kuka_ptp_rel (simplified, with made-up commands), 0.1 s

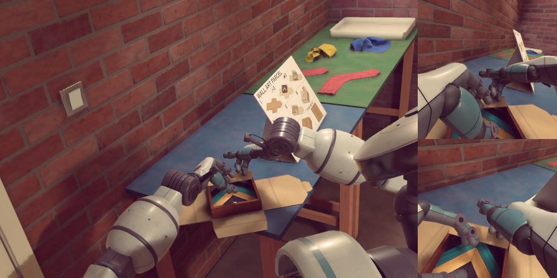R joints 96 18 -56 99 39 -82 79, 816 138 61, -3 48 -88, 99 -11 -9, 0, tips 83 118 99, 33 100 130, 7 105 137. L joints 87 62 -53 112 66 -35 56, 791 181 83, 16 -67 -73, -97 2 -23, 37, tips 21 -29 153, 30 -87 155, 6 -87 155. Torso joints 286. Base. Camera -302 390 847, 87 -13 -47, -22 -97 -13

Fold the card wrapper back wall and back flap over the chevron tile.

R: PTP_REL {A1 0.17, A2 -0.07, A3 0.09, A4 -0.01, A5 0.11, A6 -0.19, A7 -0.02}
L: PTP_REL {A1 0.04, A2 -0.78, A3 -0.23, A4 -1.39, A5 0.53, A6 0.34, A7 -1.21}
L: GRIP(37.8)
